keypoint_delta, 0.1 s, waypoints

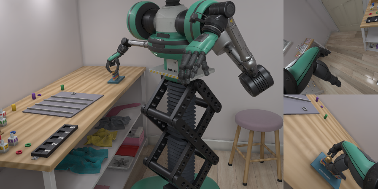R -218 491 2063, 0 100 1, -100 0 -2, 27, tips 14 26 124, 24 68 125, 6 68 125, -10 41 60, -21 40 54. L 158 243 916, 0 100 0, 79 0 62, 96, tips 15 12 123, 21 -106 124, 4 -106 125, -13 -107 122, -28 -104 102. Base. Camera 576, -1 31 95, 100 4 0

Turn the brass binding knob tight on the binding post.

R501500501478499524518499475t501505500i500495500m501496501r500499506l501500506 L501500500499500501499500500 B500500500
